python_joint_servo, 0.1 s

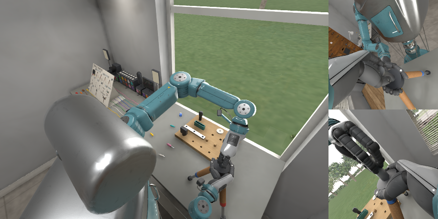R joints 49 4 -83 97 150 41 -18, 421 228 233, 9 99 -9, 100 -9 -3, 34, tips 15 21 123, 23 74 124, 6 68 124. L joints 112 50 -105 96 136 -79 -80, 418 200 290, 0 1 -100, 49 87 1, 17, tips 17 -30 124, 24 -61 125, 6 -63 125. Torso joints 343. Base. Camera 215 -142 863, -4 76 -65, 100 0 -6
right.servo_j([0.863, 0.075, -1.457, 1.697, 2.613, 0.716, -0.311])
right.gripper.move(0.034)
right.move_thumb(0.015, 0.021, 0.123)
right.move_index(0.023, 0.074, 0.124)
right.move_middle(0.006, 0.068, 0.124)
left.servo_j([1.958, 0.875, -1.834, 1.672, 2.376, -1.380, -1.399])
left.gripper.move(0.017)
left.move_thumb(0.017, -0.030, 0.124)
left.move_index(0.024, -0.061, 0.125)
left.move_middle(0.006, -0.063, 0.125)
torso.move(0.343)
base.move(0.000, 0.000, 0.000)

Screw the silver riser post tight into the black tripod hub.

right.servo_j([0.864, 0.075, -1.458, 1.697, 2.608, 0.714, -0.314])
right.gripper.move(0.020)
right.move_thumb(0.014, 0.037, 0.120)
right.move_index(0.023, 0.063, 0.122)
right.move_middle(0.007, 0.060, 0.121)
left.servo_j([1.904, 0.723, -1.782, 1.522, 2.370, -1.657, -1.760])
left.gripper.move(0.002)
left.move_thumb(0.013, -0.035, 0.123)
left.move_index(0.023, -0.059, 0.124)
left.move_middle(0.006, -0.060, 0.124)
